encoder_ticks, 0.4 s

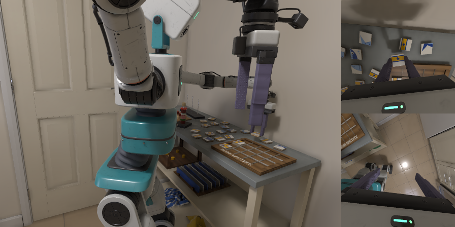R joints -1 126 30 117 -46 95 -141, 312 -311 319, 0 0 -100, 0 -100 0, 128. L joints 77 44 -74 74 79 -94 75, 555 319 59, 0 0 -100, 72 -69 0, 44. Torso joints 365. Base. Camera 177 -799 433, -8 96 -26, 100 9 4
2036,3482,2387,3376,1530,3124,442,128,2926,2548,1202,2888,2947,979,2898,44,365,0,0,2048

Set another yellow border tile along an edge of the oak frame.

2036,3481,2387,3376,1530,3124,442,128,2924,2451,1196,2923,2935,969,2937,38,365,0,0,2048
